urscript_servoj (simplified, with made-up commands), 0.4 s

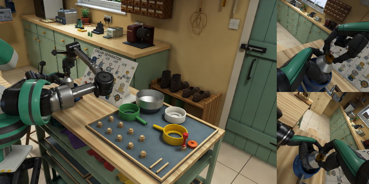R joints 103 61 -73 103 87 -72 14, 561 -204 172, 0 2 -100, 87 49 0, 21, tips 14 26 124, 24 64 125, 6 61 126, -10 43 56, -22 42 51. L joints 59 8 -54 98 22 -52 97, 556 -201 118, 8 -89 -45, -100 -9 0, 67, tips 15 -7 124, 24 -89 125, 6 -89 125, -10 -40 66, -22 -39 60. Torso joints 193. Base. Camera -787 -567 738, 89 -6 -45, -4 -100 5
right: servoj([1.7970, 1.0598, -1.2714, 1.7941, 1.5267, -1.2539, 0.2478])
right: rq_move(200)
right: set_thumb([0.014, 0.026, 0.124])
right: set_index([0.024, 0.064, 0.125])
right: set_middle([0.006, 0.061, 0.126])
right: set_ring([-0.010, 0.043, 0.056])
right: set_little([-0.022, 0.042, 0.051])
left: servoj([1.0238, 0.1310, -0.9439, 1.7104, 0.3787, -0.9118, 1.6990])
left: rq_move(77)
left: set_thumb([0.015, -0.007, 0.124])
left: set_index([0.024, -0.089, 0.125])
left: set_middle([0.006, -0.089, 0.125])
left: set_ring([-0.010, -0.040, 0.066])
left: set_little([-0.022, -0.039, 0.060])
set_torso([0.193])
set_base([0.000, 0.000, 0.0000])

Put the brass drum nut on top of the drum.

right: servoj([1.7959, 1.0599, -1.2725, 1.7947, 1.5260, -1.2530, 0.2490])
right: rq_move(239)
right: set_thumb([0.017, 0.049, 0.117])
right: set_index([0.022, 0.051, 0.121])
right: set_middle([0.006, 0.052, 0.122])
right: set_ring([-0.011, 0.042, 0.056])
left: servoj([1.0250, 0.1307, -0.9442, 1.7093, 0.3793, -0.9119, 1.6991])
left: rq_move(125)
left: set_thumb([0.016, -0.026, 0.123])
left: set_index([0.023, -0.080, 0.125])
left: set_middle([0.006, -0.081, 0.124])
left: set_ring([-0.010, -0.040, 0.063])
left: set_little([-0.021, -0.040, 0.058])
set_base([0.000, 0.000, 0.0004])
